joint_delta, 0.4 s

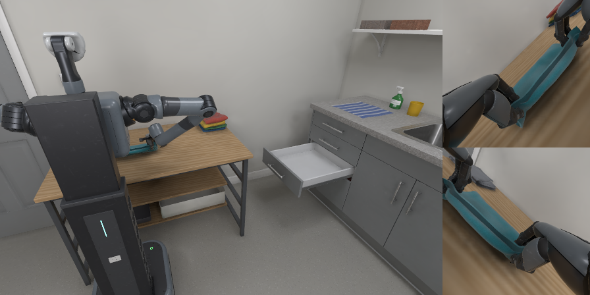R joints 9 88 -63 133 -21 -40 98, 423 -226 826, 20 3 -98, 96 19 20, 5, tips 17 40 122, 25 61 125, 6 63 124, -13 56 121. L joints 70 48 -116 127 -5 -68 116, 429 0 825, 19 -7 -98, -93 30 -21, 4, tips 18 -35 123, 24 -55 125, 6 -56 124, -13 -51 122. Torso joints 654. Base. Camera -920 -238 1515, 83 -28 -48, -33 -94 -1

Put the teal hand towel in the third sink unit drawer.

R510544527532525506508495t506536478i498475488m500488495r500498500 L533529515533522501487496t505460479i498527486m500513494r500503499 B500500500
